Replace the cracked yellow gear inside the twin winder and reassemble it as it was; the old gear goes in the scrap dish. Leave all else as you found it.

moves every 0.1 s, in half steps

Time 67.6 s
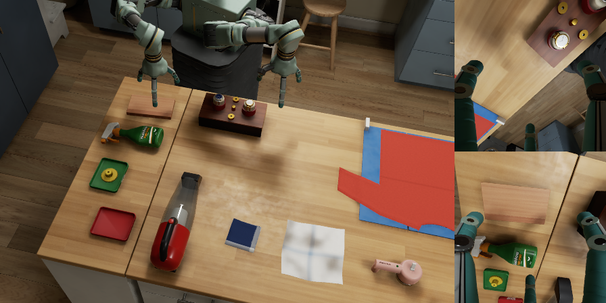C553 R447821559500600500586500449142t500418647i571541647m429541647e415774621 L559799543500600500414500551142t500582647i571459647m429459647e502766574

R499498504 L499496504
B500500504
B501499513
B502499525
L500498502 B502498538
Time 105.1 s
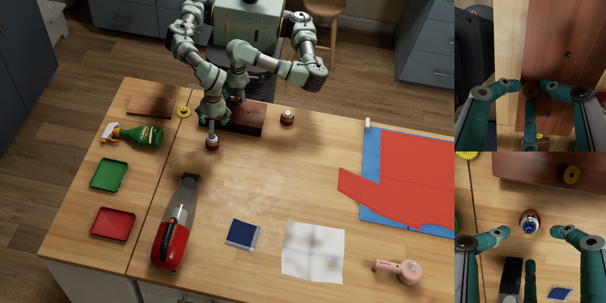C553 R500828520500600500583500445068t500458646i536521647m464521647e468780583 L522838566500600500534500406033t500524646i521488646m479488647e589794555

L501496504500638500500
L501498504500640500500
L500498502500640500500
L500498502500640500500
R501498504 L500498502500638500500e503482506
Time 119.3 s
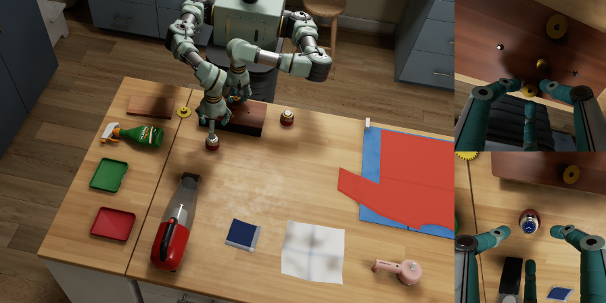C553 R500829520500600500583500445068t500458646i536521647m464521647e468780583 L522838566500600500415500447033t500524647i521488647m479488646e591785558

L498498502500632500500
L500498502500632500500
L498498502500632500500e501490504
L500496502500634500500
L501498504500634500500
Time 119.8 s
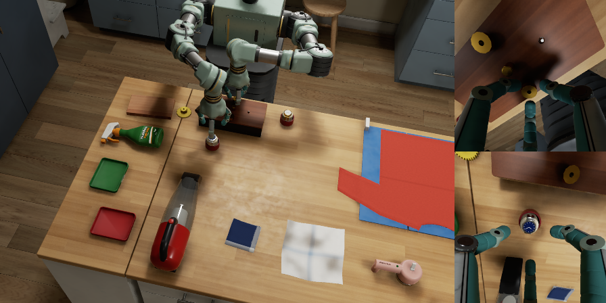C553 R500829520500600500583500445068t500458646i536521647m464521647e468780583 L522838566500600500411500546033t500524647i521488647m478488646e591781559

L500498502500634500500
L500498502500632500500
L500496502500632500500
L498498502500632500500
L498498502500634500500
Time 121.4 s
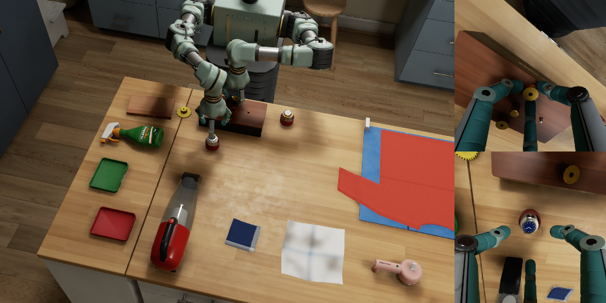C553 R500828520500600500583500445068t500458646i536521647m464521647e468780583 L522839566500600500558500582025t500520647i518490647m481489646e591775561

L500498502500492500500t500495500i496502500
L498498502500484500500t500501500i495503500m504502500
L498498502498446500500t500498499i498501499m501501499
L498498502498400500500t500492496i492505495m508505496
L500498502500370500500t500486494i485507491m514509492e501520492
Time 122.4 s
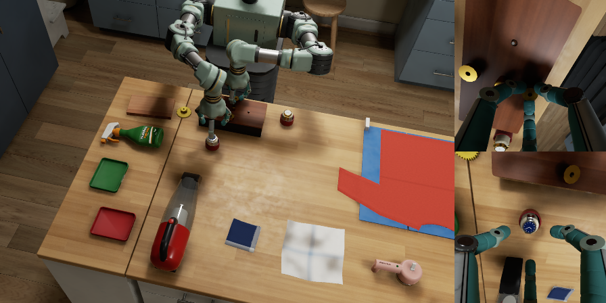C553 R500829520500600500583500445068t500458646i536521647m464521647e468780583 L522839566500600500428500570017t500515646i514494646m485489646e591780560

L501496506500356500500
L501496506500356500500i480506489m516514489
L501496506500358500500
L501496506500358500500
L499496508500358500500
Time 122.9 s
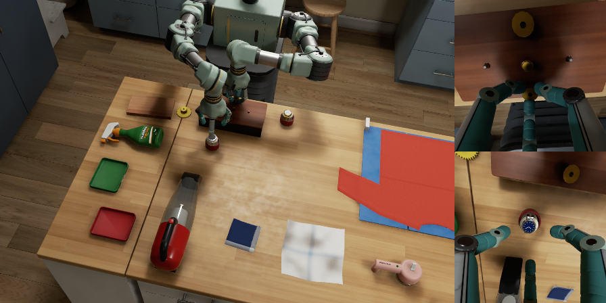C553 R500829520500600500583500445068t500458646i536521647m464521647e468780583 L522839565500600500406500467017t500515646i514493646m484490646e591785558

L499496508500356500500
L497496509502356500500
L497496509502358500500e490532491
L495496507500358500500i479505489m516514490e488538490
L495496507500358500500
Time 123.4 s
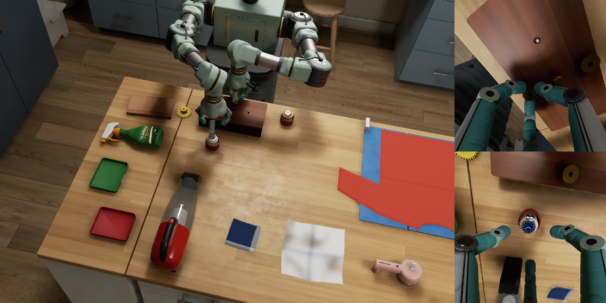C553 R500828520500600500583500445068t500458646i536521647m464521647e468780583 L523839565500600500489500401017t500516646i514493646m484490646e591791556

L495496507500358500500
L495496505500358500500
L494498503500358500500i482506490m518512489
L494498503500358500500
L494498501500356500500
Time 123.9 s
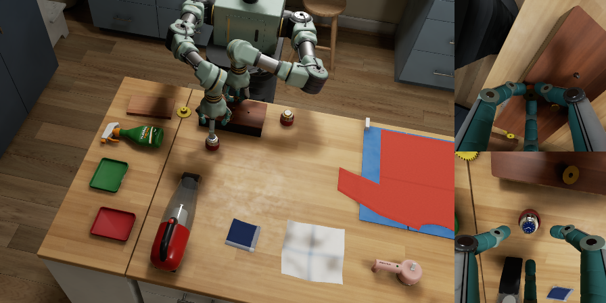C553 R500828520500600500583500445068t500458646i536521647m464521647e468780583 L523839566500600500584500446017t500516646i512492645m482492646e589798555

L494498501500364500500
L496496501500406500500
L496494501498454500500
L496490501i483506491m519511489
L498488500
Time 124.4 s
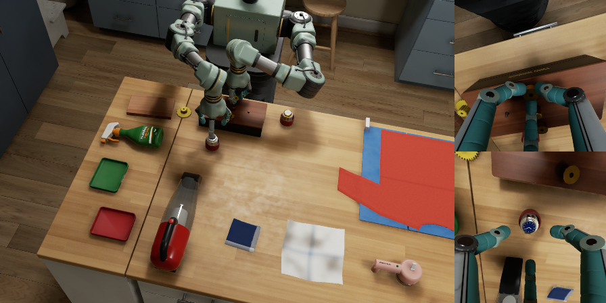C553 R500828520500600500583500445068t500458646i536521647m464521647e468780583 L522838566500600500600500507017t500516646i512492645m482492646e587802554

hold
R499498504 Li484507491m520510488
L498496502
hold
hold
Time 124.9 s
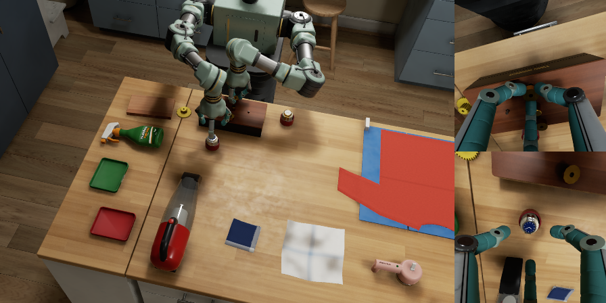C553 R500829520500600500583500445068t500458646i536521647m464521647e468780583 L522837566500600500600500507017t500515646i512492645m482491646e587801554

Rt500508500i493496500m507496500 L511484494500522500500
Rt500511500i490494500m510494500 L525472482500544500500
Rt500511500i490494500m510494500 L550470461500574500500e560466508
Rt500511500i490494500m510494500 L570478446500594500500
Rt500505499i493496498m507496498 L585490435500610500500
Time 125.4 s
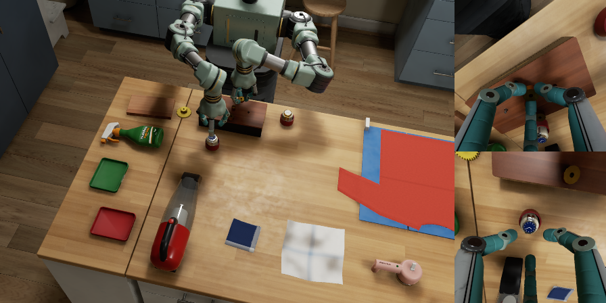C553 R500828520500600500583499445042t500471646i525515647m475515647e468780583 L529833560500600500595500469017t500515646i512492645m482491646e596795556

Rt500502500i498499500m502499500 L590496430500616500500
Rt500504499i495497498m505497498 L589504428500618500500t499487494i485507492m521510488
R501498508t500512496i486492494m514491494 L589508428500618500500
R512498524t500501500i498499500m502499500 L588516431500618500500
R528498544t500506498i491495497m509495497 L586524433498618500500
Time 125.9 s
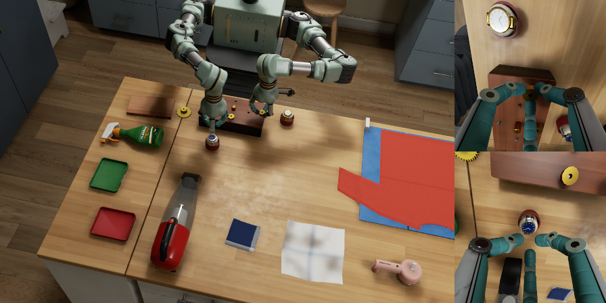C553 R501829521500600500583500445018t500481644i514508643m486508643e467780583 L550835543500600501534501406017t500515646i512492646m482490646e616789561

R546498567t500494503i507504504m493504504 L581538436498618500500
R557500584t500496502 L574554443498618500500
R562504591 L558568456498612498500
R559510586502502500500 L538578471498602498500
R545520565 L518570485498574500500
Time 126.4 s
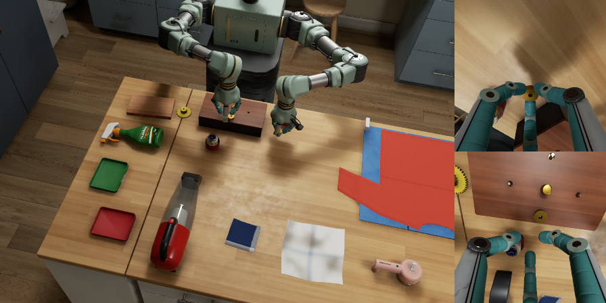C553 R514829538500600499583500445032t500476646i520512647m480512647e461779585 L565848531500600500449500414017t500515646i512492646m483490646e626793565

R528526544 L507554495500544500500t499488494i484508491m521511488
R512518522 L500528500500520500500
R502508512 L498510502
Lt499488494i484507491
Lt499488494
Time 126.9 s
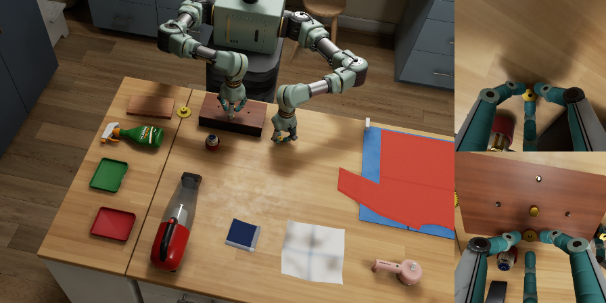C553 R517833544500600500583500444032t500476646i521512647m479512647e460781584 L566855530500600500432500426017t500515646i513492646m483490646e627796565

Lt499488494
Lt499488494
Lt499488494
R498504502 Lt499488494
R500514500 Lt499488494
R500526500 Lt499488494
R498532500 Lt499488494i484506491
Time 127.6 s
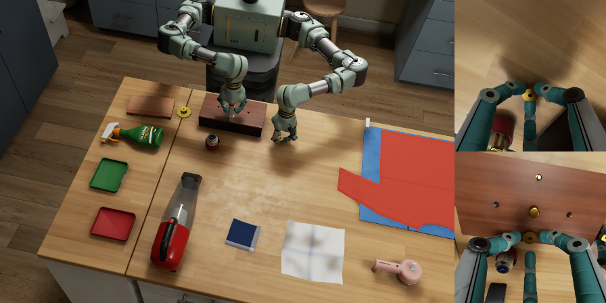C553 R518836543500600500583500444032t500476646i521512647m479512647e460783584 L566855530500600500433500426017t500515646i513492646m483490646e627796565

R498528502 Lt499488494m521512487
Lt499488494
R498504502498500500500 Lt499488494
Lt499488495
Lt499489495
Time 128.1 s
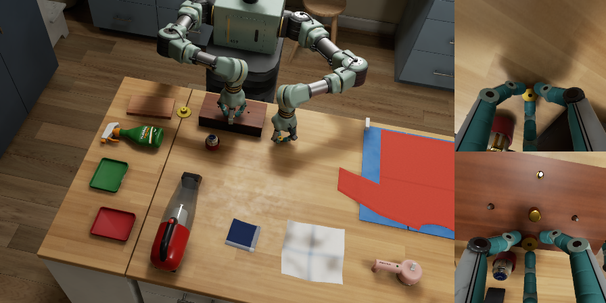C553 R517840543500600500583500444032t500476646i521512647m479512647e459785583 L566855530500600500433500426017t500515646i513492646m483490646e627796565

Lt499488495
R498496502500498500500t500505500i495497500m505497500 Lt499494497i492503496m511506495
R498496502500496500500 Lt500500499i499500500m501500500
R498496502500494500500t500505500i495497500m505497500 L498498502500498500500t500501500i501499500m499499500
R499498504500492500500t500505500i495497500m505497500 Lt500503500i502499500m498499500
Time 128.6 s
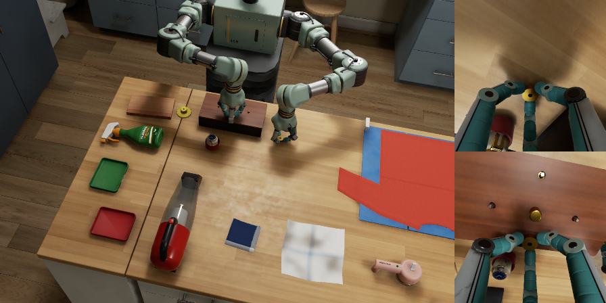C553 R517840543500600500584500446022t500480647i516510647m484509647e460785583 L566855530500600500433500426021t500517646i514491646m481488646e627796565

R498498502500490500500t500499500i499499500m505497500 L498496502t500504500i503498500m497499500
R498498502500490500500t500504498i495497497m505497497 L498492502t500507500i506497500m496498500
R498498502500468500500t500512494i485491491m515492491 L498478502
R497498505500428500500t500517492i480488487m519490487 L498460502m499500500
R497496505500392500500i481488489m518490489 L499438504m501501500
